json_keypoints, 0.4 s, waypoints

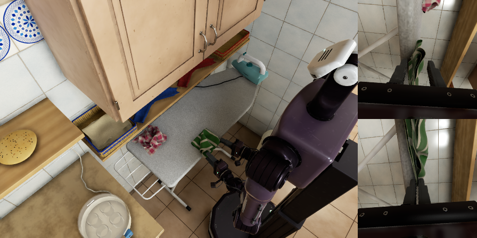R 378 -84 885, 99 9 -8, 8 0 100, 4. L 373 54 894, 97 -22 -9, 8 -2 100, 40. Base. Camera 51 623 2140, 40 -42 -81, -74 -67 -2
{"right": {"points": [259.0, -95.0, 895.1, 377.0, -83.8, 873.2, 379.1, -83.7, 897.0]}, "left": {"points": [256.9, 81.0, 904.0, 375.9, 53.7, 923.4, 371.0, 55.2, 864.0]}, "base": [0.0, 0.0, 0.000]}

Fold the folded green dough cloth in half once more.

{"right": {"points": [258.9, -95.1, 895.1, 376.9, -83.9, 872.5, 379.0, -83.8, 897.5]}, "left": {"points": [265.8, 80.9, 900.7, 384.9, 53.5, 921.6, 379.9, 55.1, 859.4]}, "base": [0.0, 0.1, 0.000]}
